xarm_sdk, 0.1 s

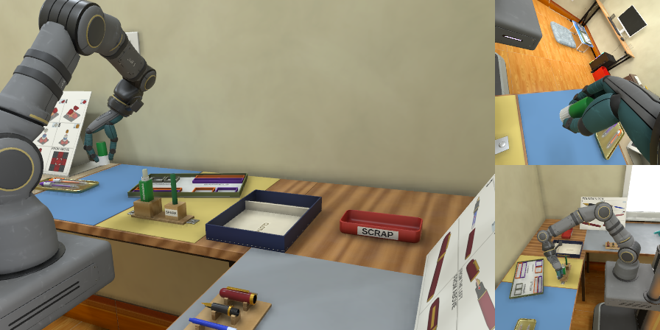R 423 137 882, 1 -1 -100, -60 80 -1, 18, tips 12 24 105, 18 55 106, 4 53 105. Base. Camera -373 -631 1117, 87 42 -25, 42 -91 -4
arm.set_servo_cartesian([423.5, 137.4, 882.2, -179.4, -0.1, -143.4])
arm.set_gripper_position(185)
arm.move_thumb(12.0, 24.0, 104.6)
arm.move_index(18.4, 54.8, 105.7)
arm.move_middle(3.7, 53.4, 105.1)
base.move(0.0, 0.0, 0.0)

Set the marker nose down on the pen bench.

arm.set_servo_cartesian([422.2, 163.2, 832.4, -179.9, 0.0, -160.6])
arm.set_gripper_position(32)
arm.move_thumb(13.3, 38.9, 100.0)
arm.move_index(17.4, 44.1, 102.7)
arm.move_middle(4.0, 48.7, 103.4)
base.move(0.1, 0.0, 0.0)
